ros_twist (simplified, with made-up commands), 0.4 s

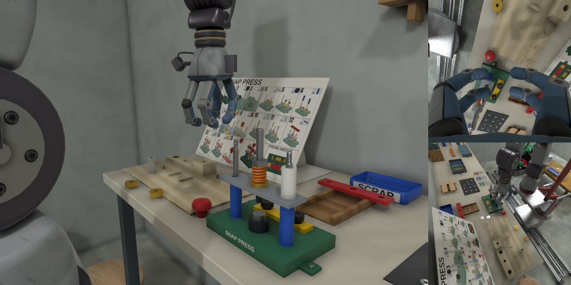R 676 171 1001, 0 0 -100, 92 40 0, 33, tips 19 -24 131, 18 25 131, -18 24 131, -18 -24 131. Camera 325 -316 1104, 57 79 -22, 81 -59 -2

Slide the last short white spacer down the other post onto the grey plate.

twist: {linear: {x: 0.004, y: 0.240, z: -0.052}, angular: {x: 0.00, y: 0.00, z: 0.13}}
gripper: {position: 0.032}
thumb: {thumb_x: 0.000, thumb_y: 0.000, thumb_z: 0.000}
index: {index_x: 0.000, index_y: 0.000, index_z: 0.000}
middle: {middle_x: 0.000, middle_y: 0.000, middle_z: 0.000}
ring: {ring_x: 0.000, ring_y: 0.000, ring_z: 0.000}
